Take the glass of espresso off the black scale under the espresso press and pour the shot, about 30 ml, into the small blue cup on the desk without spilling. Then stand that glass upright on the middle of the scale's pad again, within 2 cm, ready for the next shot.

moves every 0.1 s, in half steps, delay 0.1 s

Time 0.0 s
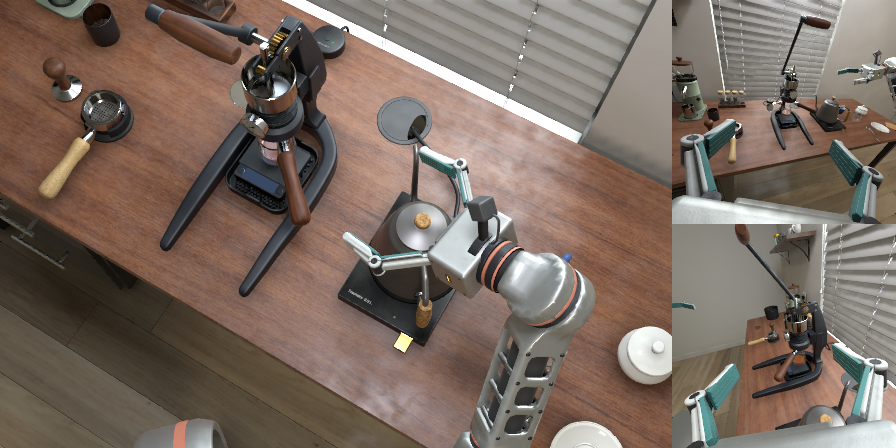C567 R514754367429531563565495576144e538794272 L366754347574530561562507422144e256777271

hold
R498498499498498499500
R496496500495496497500
R492492502493492493500
R486486503489488488500
R477482507482482484500
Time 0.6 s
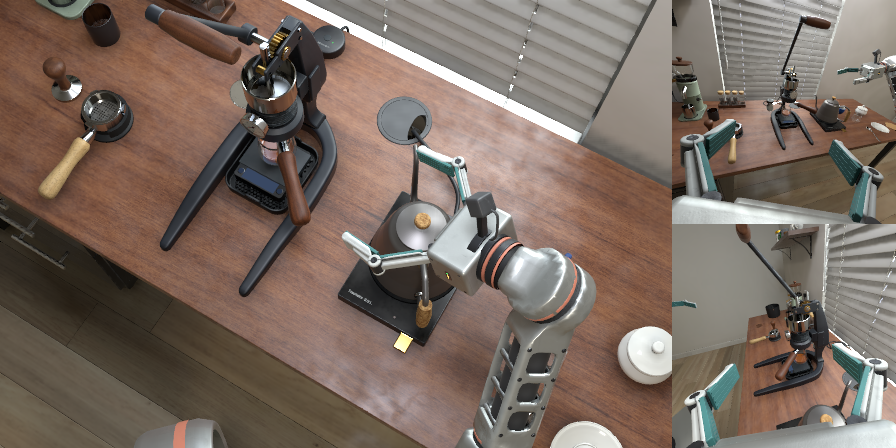C567 R513753367428535560563496578144e541789273 L366754347574530561562507422144e255777271

R467478508476474482500
R459476510474470481500
R456476510471468482497
R450476512472466485500
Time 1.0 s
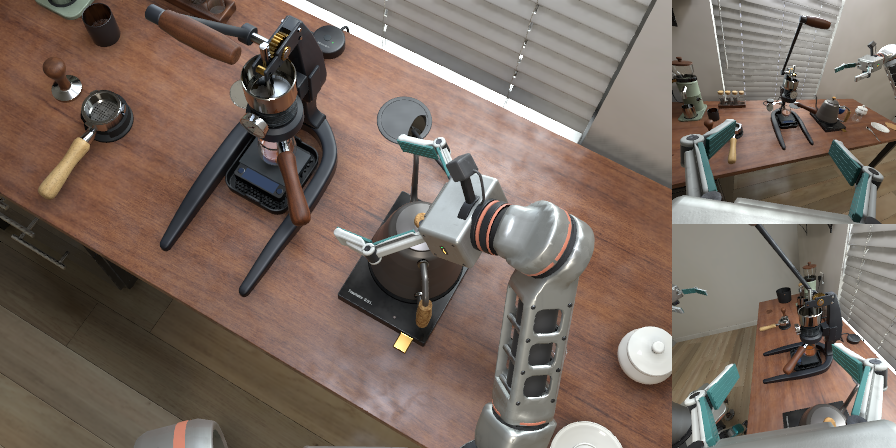C567 R509750368425548545552500586144e548776278 L366754347574530561562507422144e256777271

R446478516471464486493
R429484519474464493500
R408492523478466501497
R388504525485474512500
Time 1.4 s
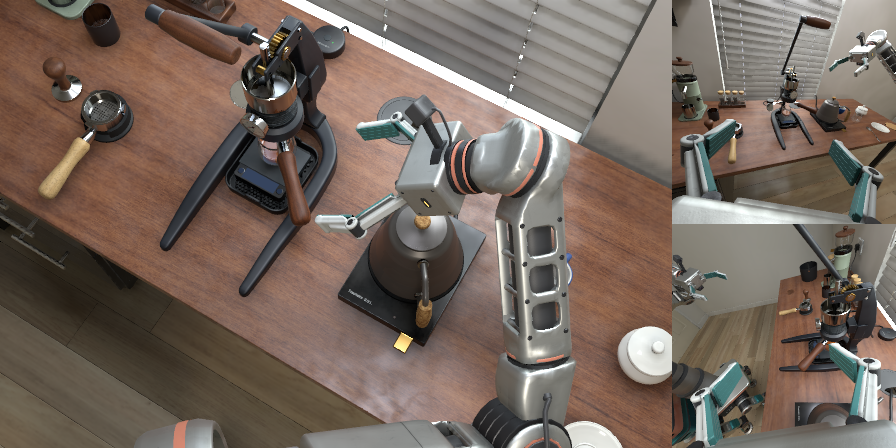C567 R499746371422560519532512594137e553753288 L366754347574530561562507422144e256777271

R376516522494484525496
R371528519499496535500
R370534516502506542497
R376536514501514543500
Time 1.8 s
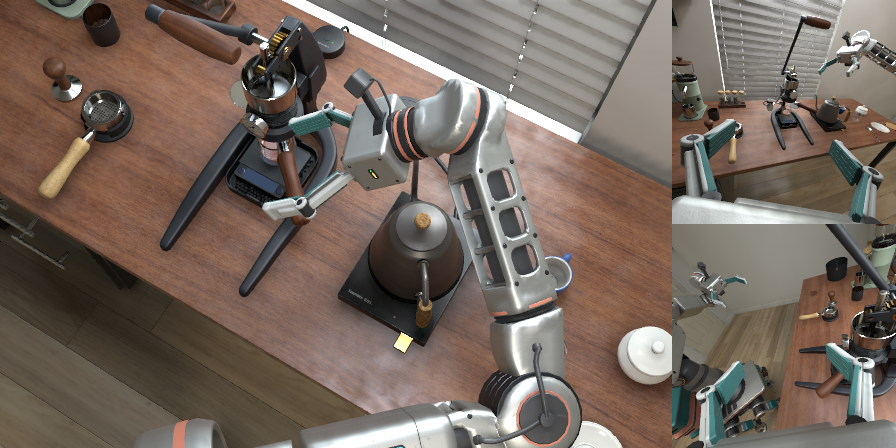C567 R478748374415553505518521596130e553741294 L366754347574530561562507422144e256777271

R383538514501522543496e498564485
R395544517499530539500e496580476
R409550521497534538497e494586472
R422554522495538535500
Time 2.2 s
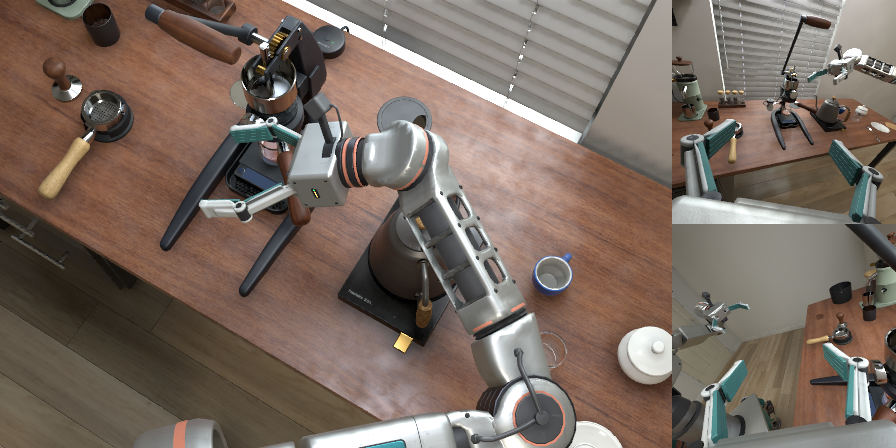C567 R456756377406530516524527593120e553752291 L366754347574530561562507422144e255777271

R433556524494540532496
R443558523495542527500
R450558523496544526497
R458554521499544525500
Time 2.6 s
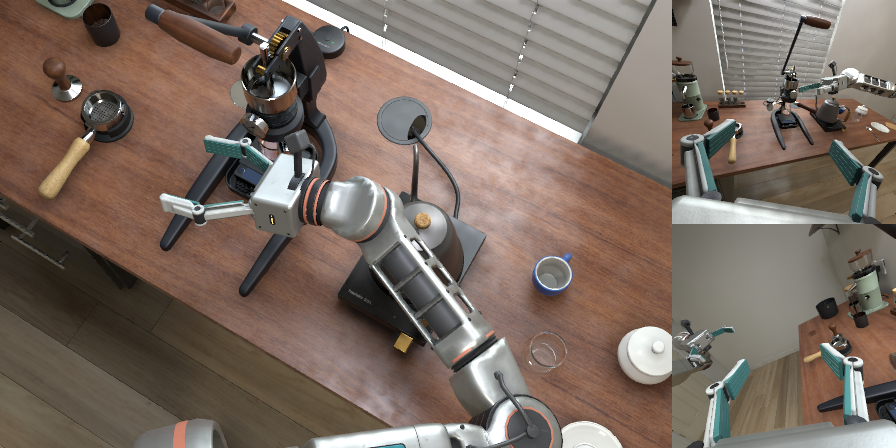C567 R445767382408514537539536585113e551765287 L366754347574530561562507422144e256777271

R467550519500546523496
R473544516502546523500
R480540513501546522497
R486536510502544520500
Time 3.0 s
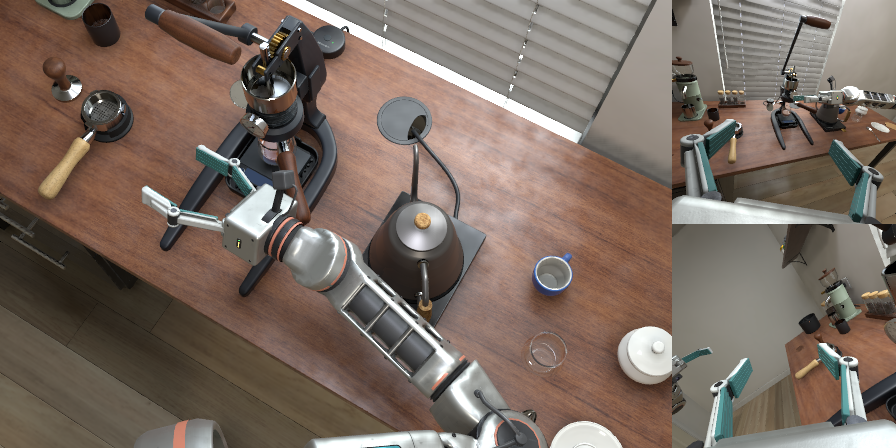C567 R439775385418505557553542573108e549771285 L366754347574530561562507422144e256777271

R495536511501546517500
R503542511499546513500
R509548512496548507500
R510554514492548502500
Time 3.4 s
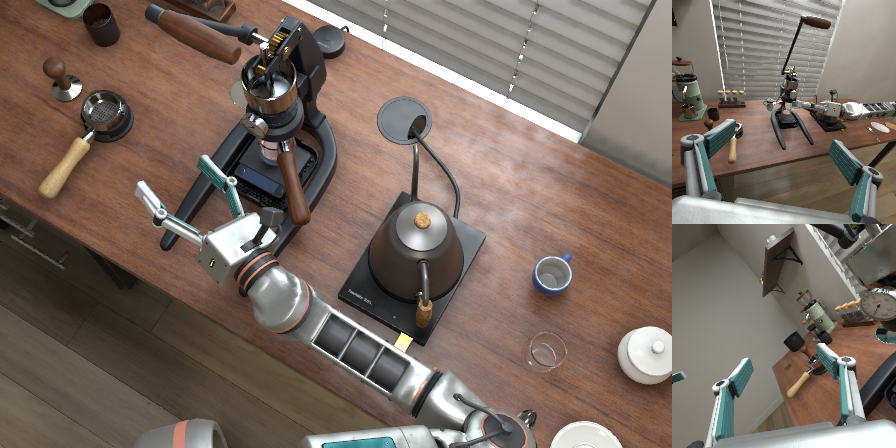C567 R438782387436496577566548557105e546776286 L366754347574530561562507422144e256777271

R514558516490548496500
R513562517486546492500
R513564517484544488500
R513562517483542485500
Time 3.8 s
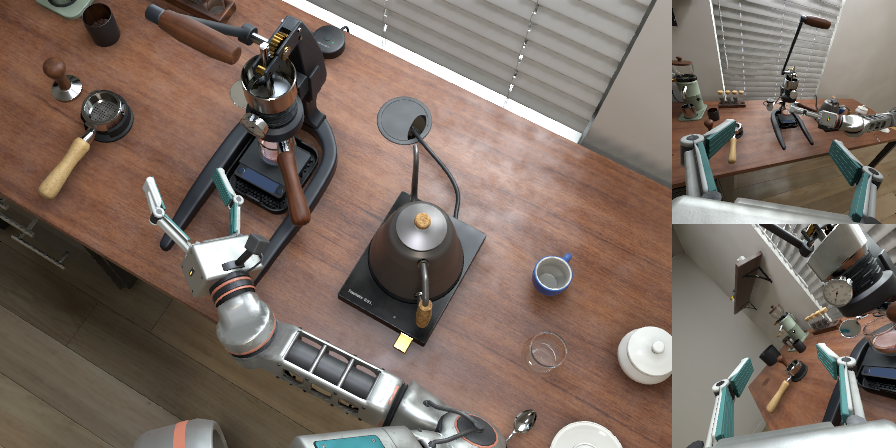C567 R440793390464502593581550531105e536792288 L366754347574530561562507422144e256777271

R513560517483542482500
R513554520481540481500
R512548519481540481500
R513540520481540481500
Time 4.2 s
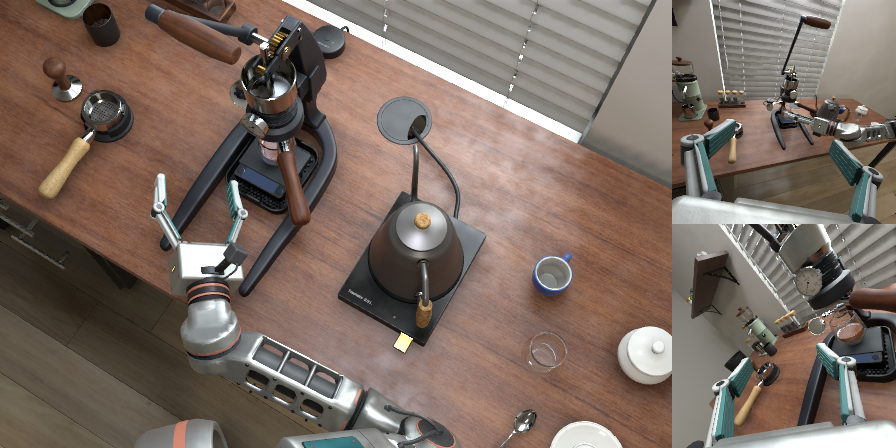C567 R442803393488514598590543505105e521806289 L366754347574530561562507422144e256777271

R512536519480540483500
R514530518478540482500
R514528518477540484500
R517526518477540484500
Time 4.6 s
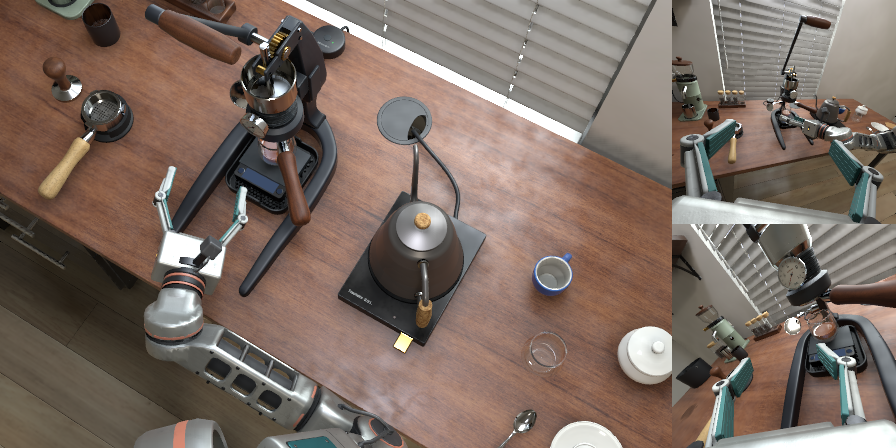C567 R444808396510524596592533482105e506815290 L366754347574530561562507422144e256777271

R517524518476540485500
R522524518476540485500
R522524518476540485500
R525522520479540485500
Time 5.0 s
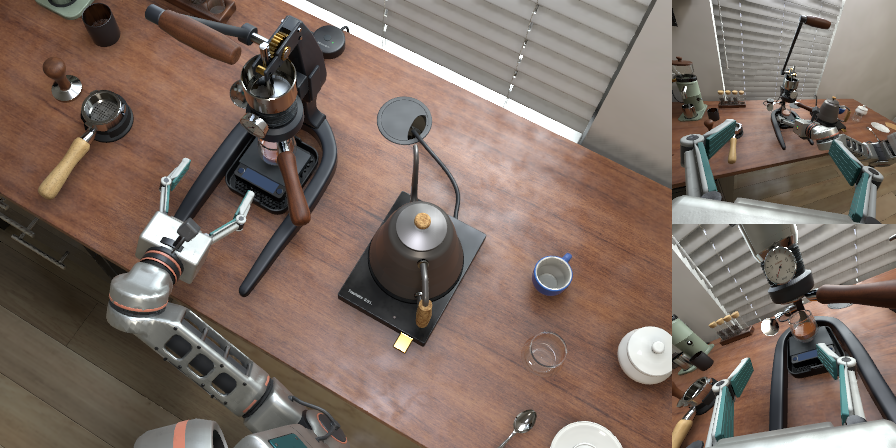C567 R448814400538536585587518453105e480822295 L366754347574530561562507422144e256777271

R525520520479536485500
R522516518484530488500
R518512513489522491500
R511508509494514494500
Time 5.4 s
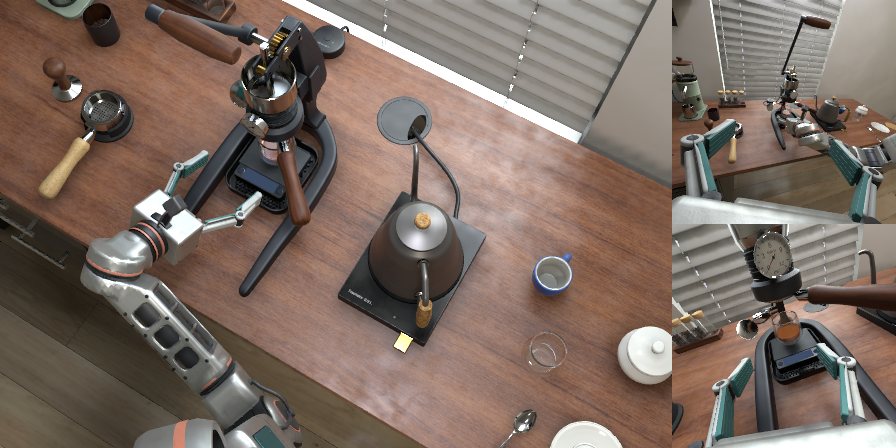C567 R451817403556541572577506436105e468822299 L366754347574530561562507422144e256777271

R508504505496508495500
R507502504498506496500
R506502506
R504502505498504499500
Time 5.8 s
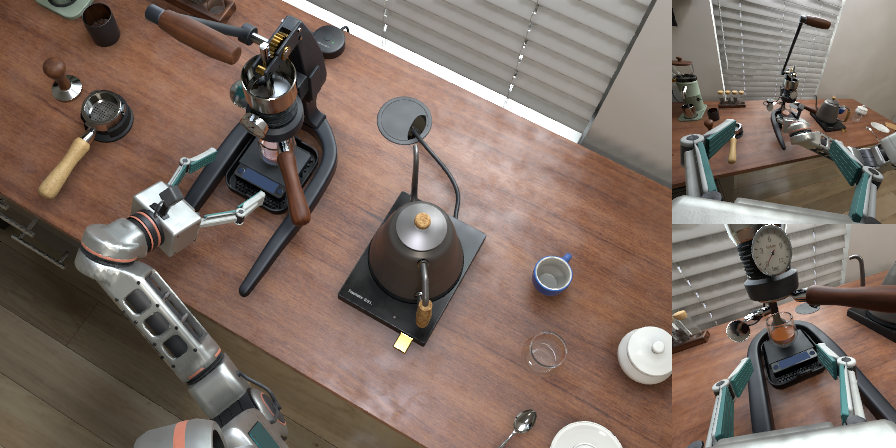C567 R453818405563541566572501431105e463821302 L366754347574530561562507422144e256777270

hold
hold
hold
R513506510
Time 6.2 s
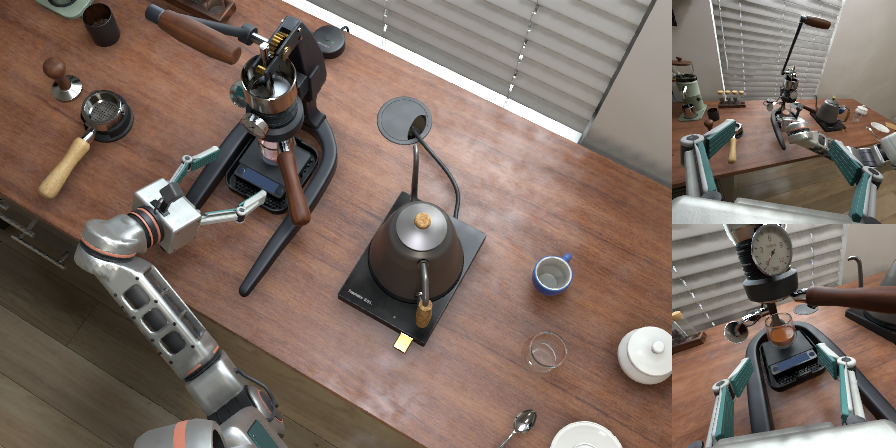C567 R454818405564541565571500430105e463820302 L366754347574530561562507422144e256777270

R524510522
R540514539
R549516549
R557516556
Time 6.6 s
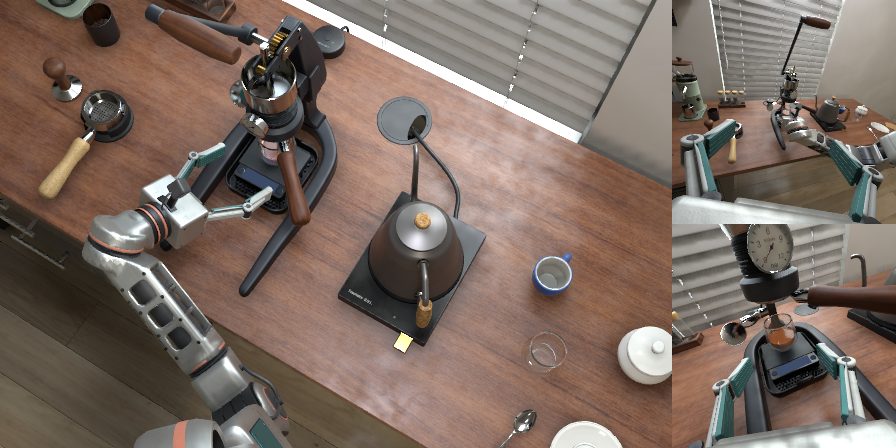C567 R457819408564541565571500430105e465820304 L366754347574530561562507422144e256777270

R560516559500500500500
R554512553
R545508545
R533506530
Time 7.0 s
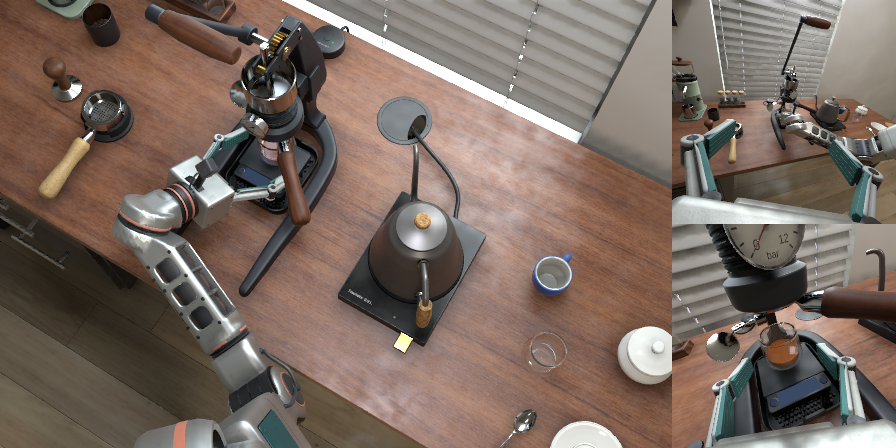C567 R468822419565541565571500429105e473816311 L366754347574530561562507422144e255777270

R521502520
R513500510
hold
hold
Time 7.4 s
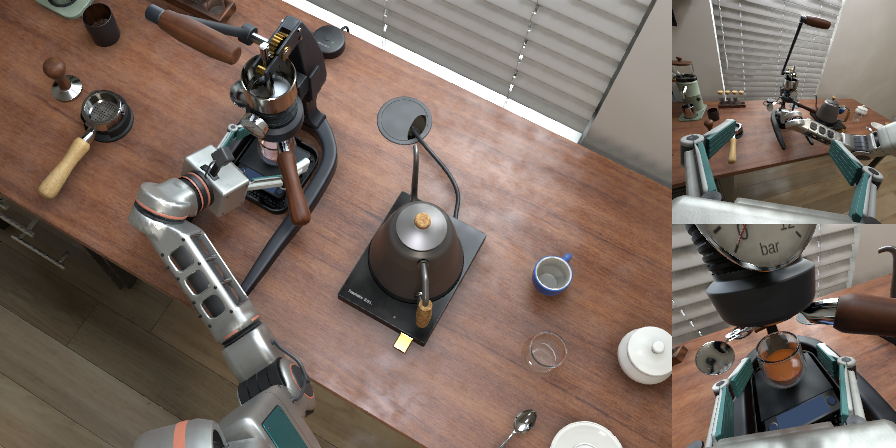C567 R471823423564541565571500429105e475815312 L366754347574530561562507422144e256777270

R500500500500500500460
R500500500500500500460
R500500500500500500460
R500500500500500500461
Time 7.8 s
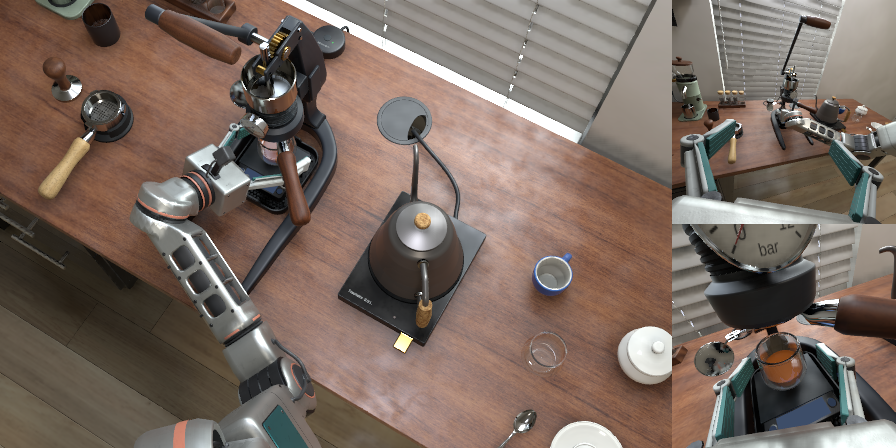C567 R472823423564541565571500430085e475815312 L366754347574530561562507422144e256777270

hold
hold
hold
hold
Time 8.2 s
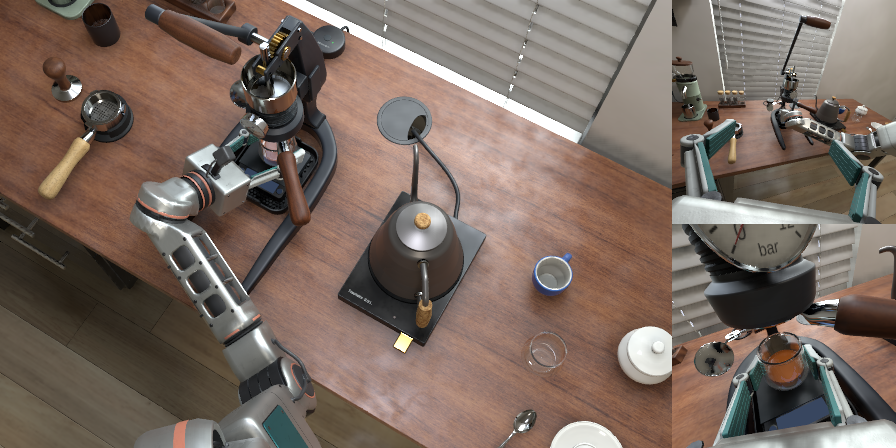C567 R472823423564541565571500430065e475815312 L366754347574530561562507422144e256777270

R498500499500500500504
R498496499
R497490498
R497486498
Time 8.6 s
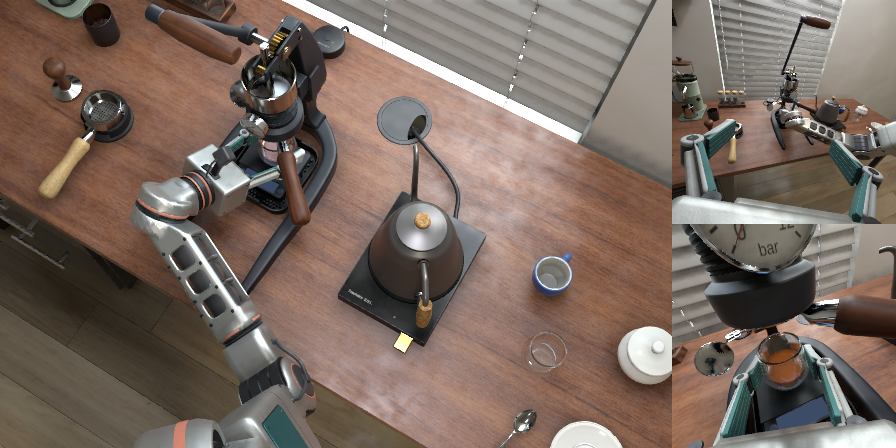C567 R471823423564541565571500430065e475815312 L366754347574530561562507422144e256777270

R497484498
hold
hold
hold
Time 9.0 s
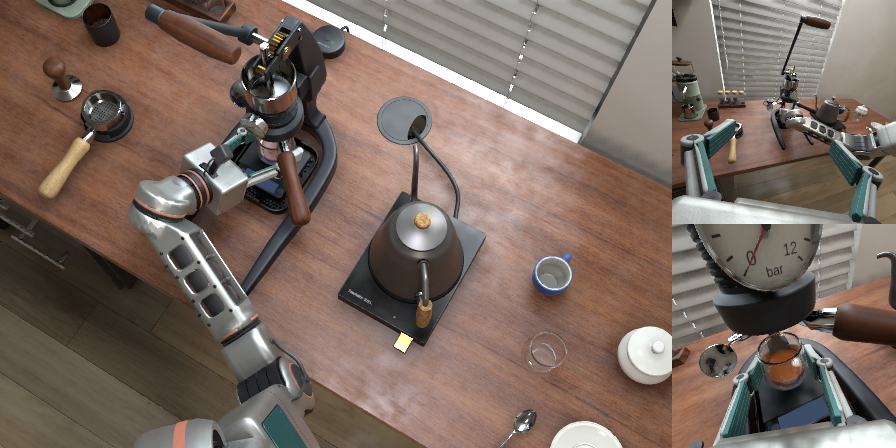C567 R471820422564541565571500430065e474815312 L366754347574530561562507422144e256777270

hold
R489498488
R475496475
R456496456
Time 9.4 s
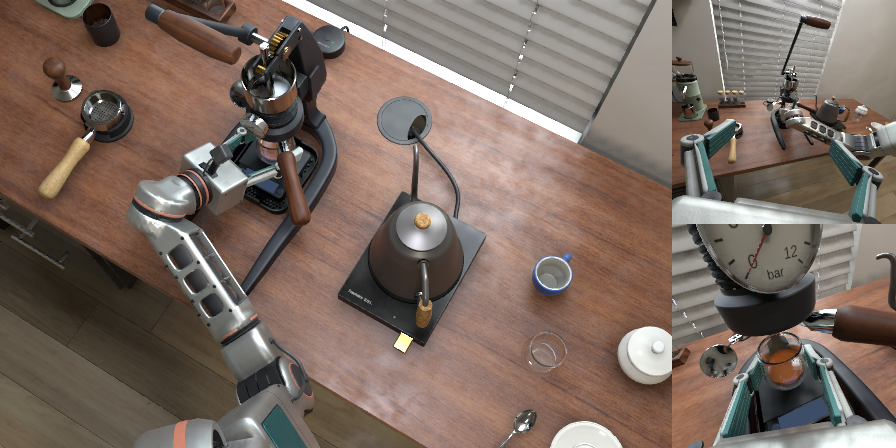C567 R470820422564541565571500430065e473816311 L366754347574530561562507422144e256777270

R443494444
R429488428
R425476416501498498500e457524455
R437448412501496498500
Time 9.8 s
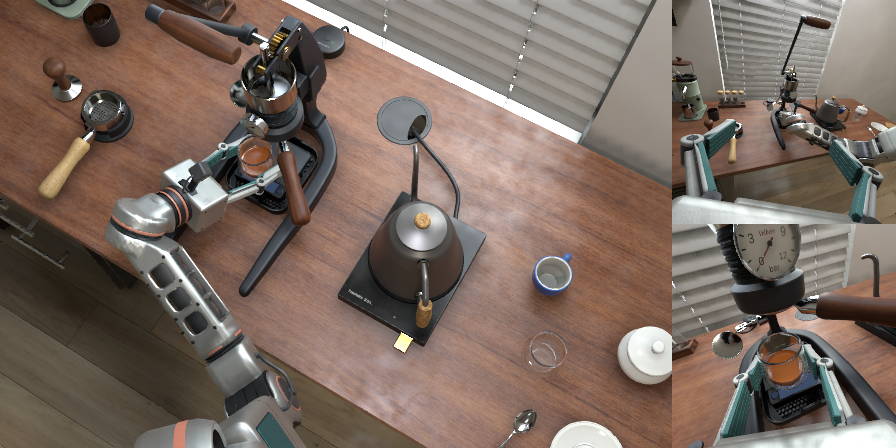C567 R460819411564541565571500430065e466820304 L366754347574530561562507422144e256777271

R460422414501494498500
R490400425500494500500
R517390435501496498500
R544390445
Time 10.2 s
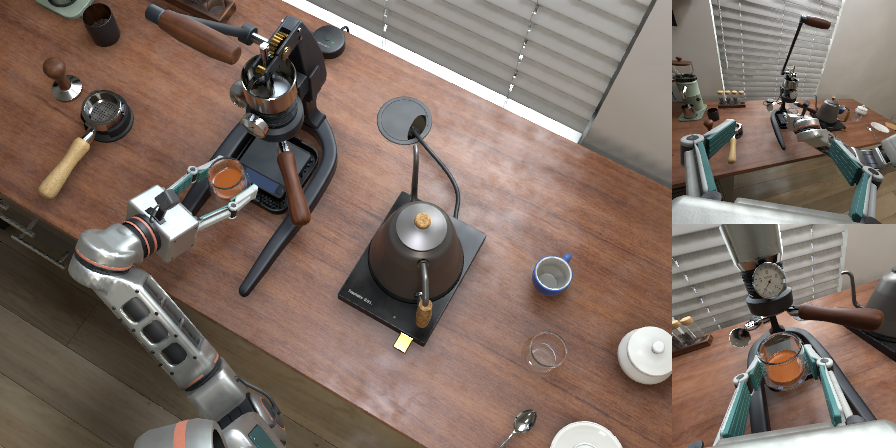C567 R454805397561540568574501433065e463822299 L366754347574530561562507422144e256777271

R562394449501502498500
R581402456501504498500
R595412465500506500500
R609428476500510500500
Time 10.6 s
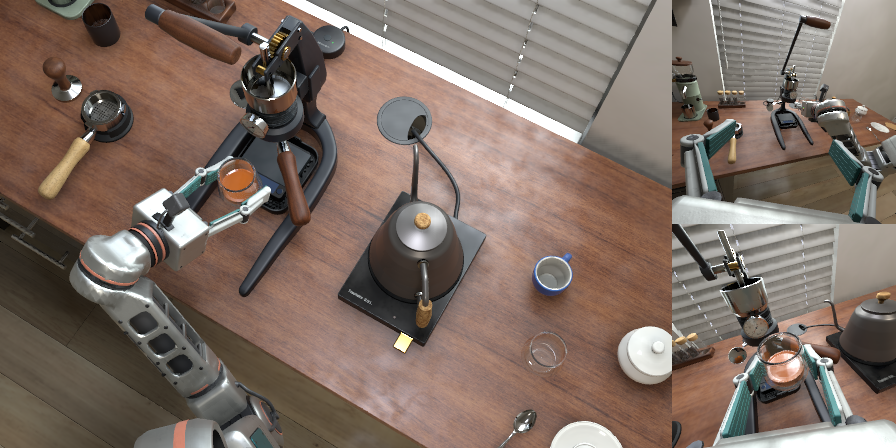C567 R465787388561540568574501433065e463822300 L366754347574530561562507422144e255778271

R620442485500512500500e540488527
R627458497500512500500
R631468506500512500500
R633478514501512503500
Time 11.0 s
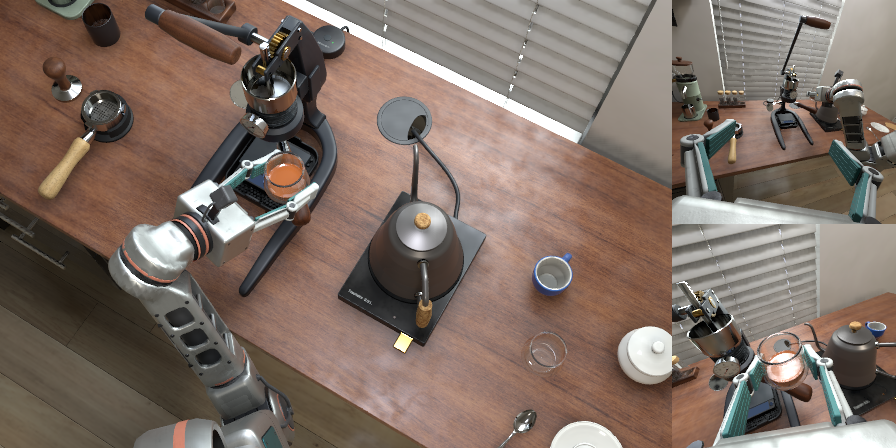C567 R483778386565541565570501429065e469820303 L366754347574530561562507422144e255777271

R631484516502512504500
R633490517503510507500
R633494514504510509500
R635500511506512513500
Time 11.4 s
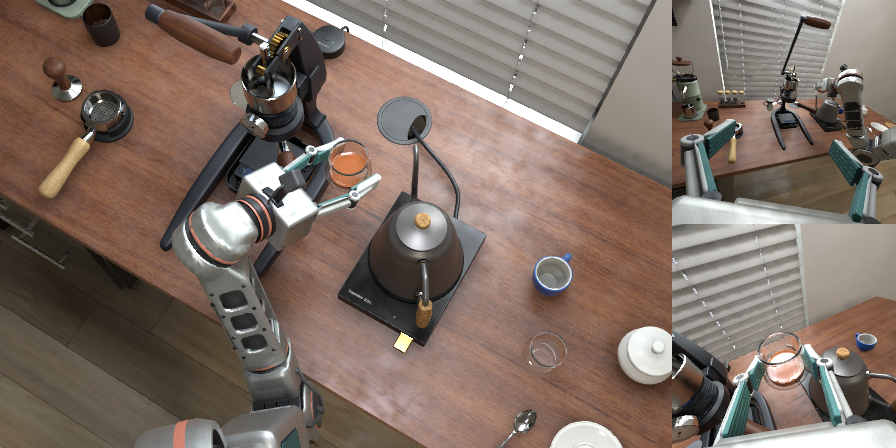C567 R506775389568542560565503424065e480818306 L366754347574530561562507422144e255777271

R633506505507512516500
R633514498509514520500
R631524490509514524500
R626536479509514527500
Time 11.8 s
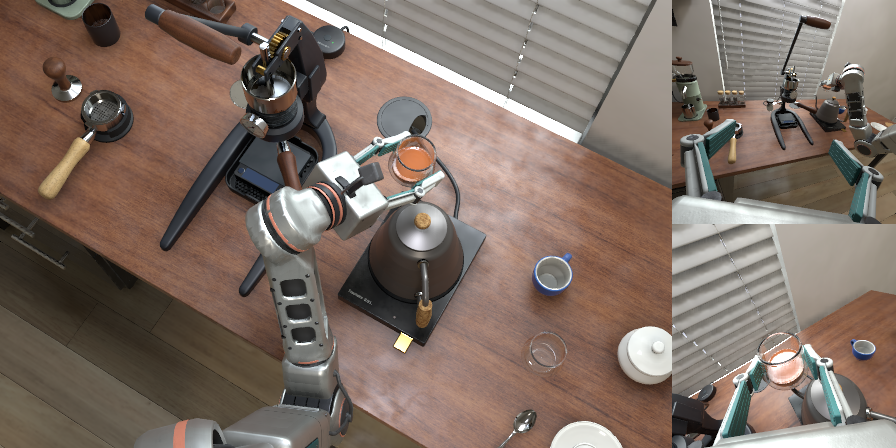C567 R529776390568546557559511420065e490815306 L366754347574530561562507422144e255777271

R620548471510514530500
R610562460509514531500
R599574451508514533500
R586586445505514534500
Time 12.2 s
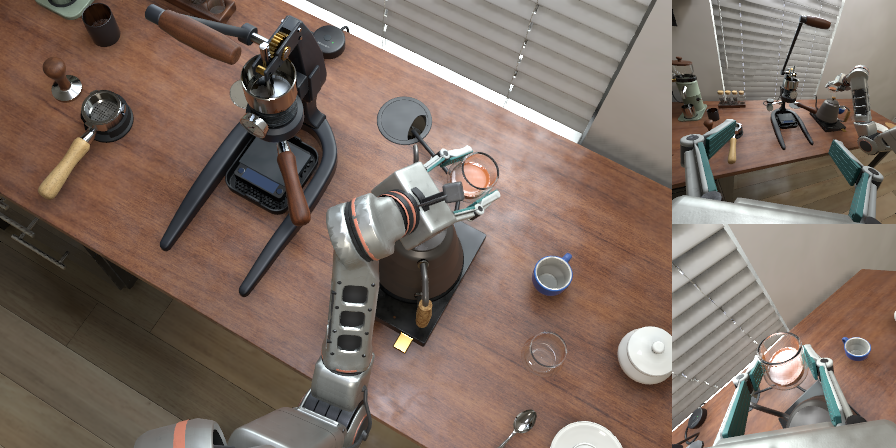C567 R551783386564555554549525417065e496815303 L366754347574530561562507422144e255777271

R576592442503514533500
R565588441501512529500
R554580447501512524500
R540564459500510519500
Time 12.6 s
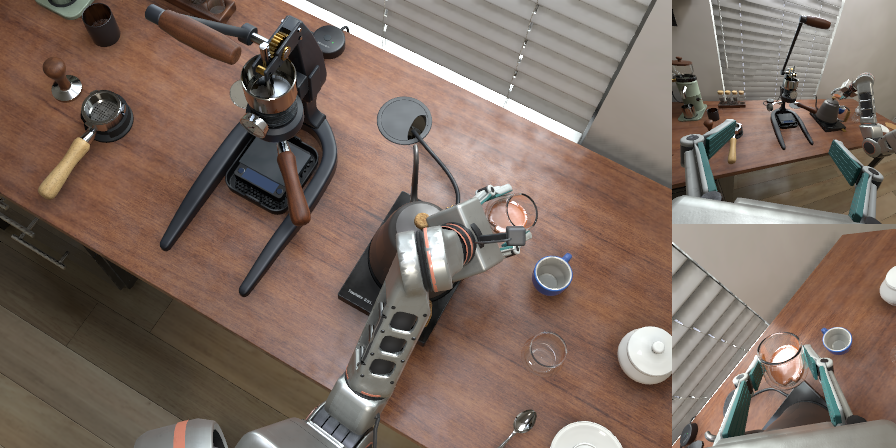C567 R566800375555567551535537414065e497818294 L366754347574530561562507422144e255777271

R527548472500508514500
R516532482499504509500
R510520487500502507500
hold
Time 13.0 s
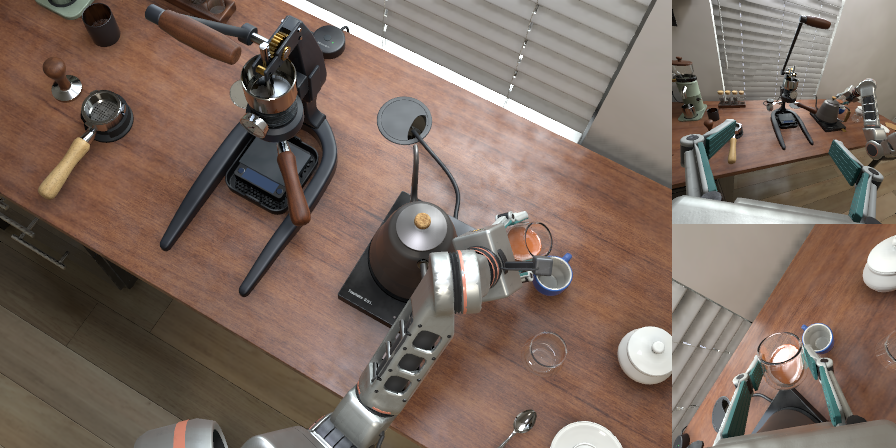C567 R571808371551571549529539413065e497819292 L366754347574530561562507422144e256777271

hold
R502500501
hold
hold
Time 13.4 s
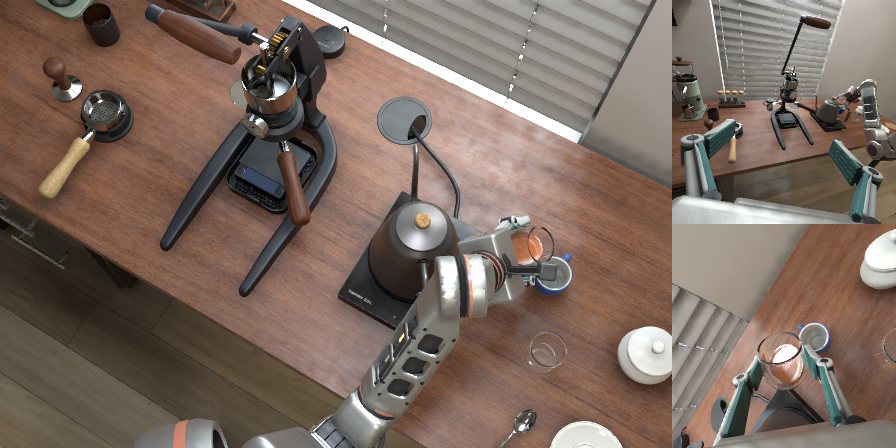C567 R572810370550572549528540413065e497819292 L366754347574530561562507422144e256777271

R506508499504504509500
R511516497507506519500
R517520496513508529500
R519518496514510535500
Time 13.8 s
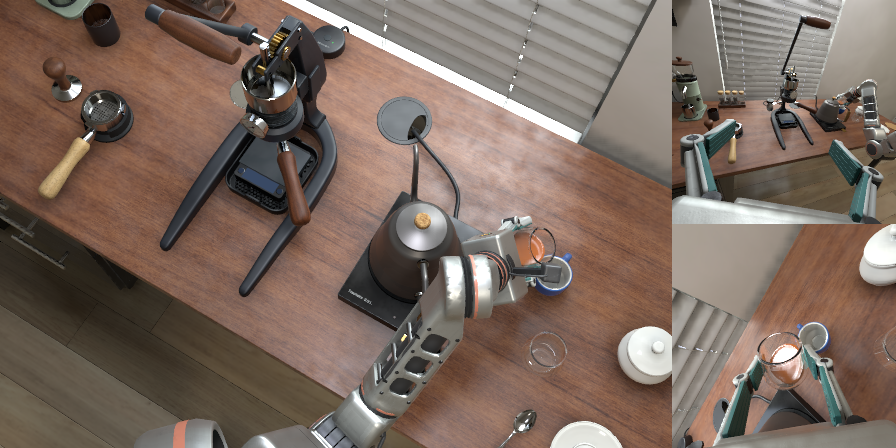C567 R573811370546574550523544413065e497818294 L366754347574530561562507422144e256777271

R519510496517510537500
R518506497516510538500e503476556
R513502498519510538500
R507498500519512538500
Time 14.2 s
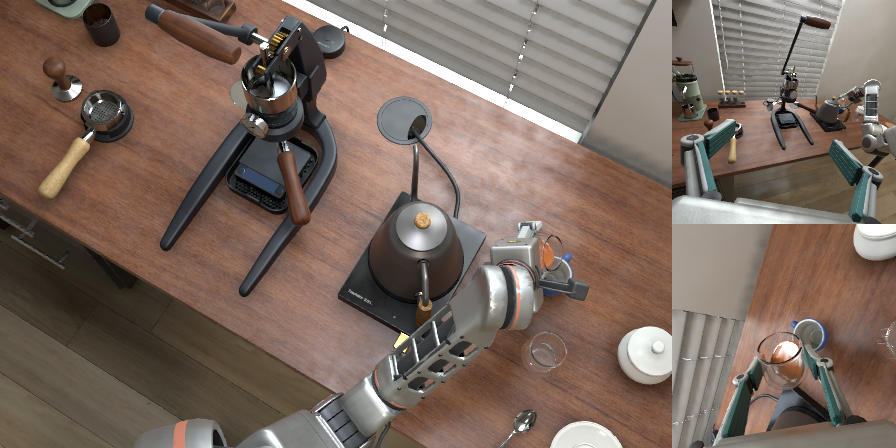C567 R576813369532577555507556417065e497814303 L366754347574530561562507422144e255777271

R503498502519512538500
R502498504519512538500
R502502504519512538500
R501504503522510537500
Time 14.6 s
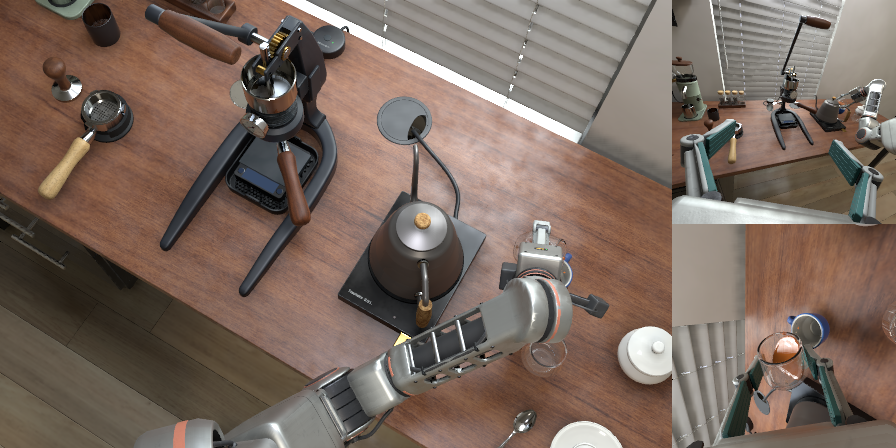C567 R577813370520576561490564424065e498811309 L366754347574530561562507422144e256777271

R501506503523510535500e503478533
R503508502523510535500
R505510503523512535500
R506514501523512535500
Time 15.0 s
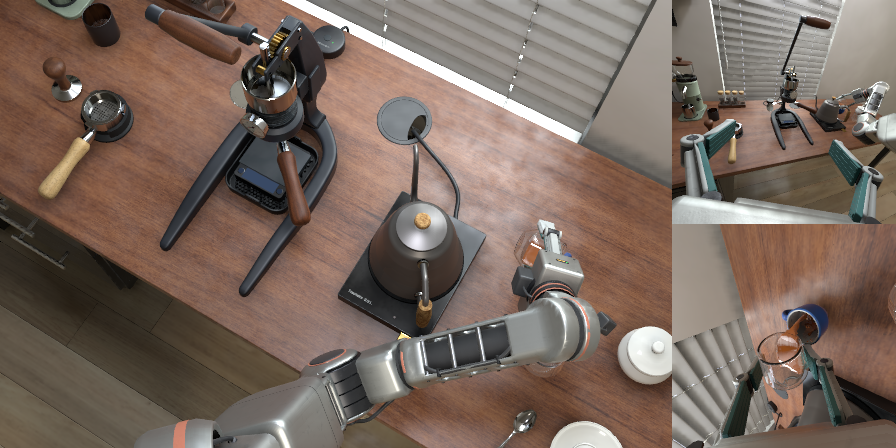C567 R577814370506570572468569435065e499806316 L366754346574530561562507422144e255777271

R507516500524512534500
R510516499522510533500e510488511
R511514497521508527500e509488508
R507502500517508522500
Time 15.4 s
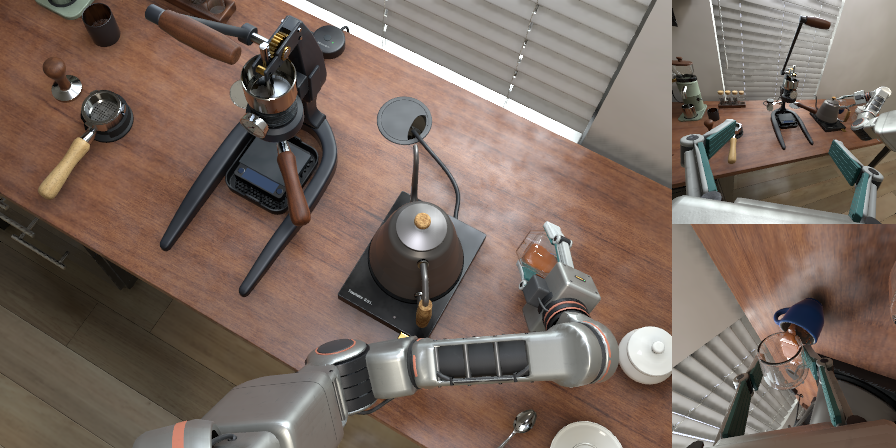C567 R578815370498561579451569446065e500804318 L366754347574530561562507422144e256778271

R504496498510506514500
hold
hold
R500498500
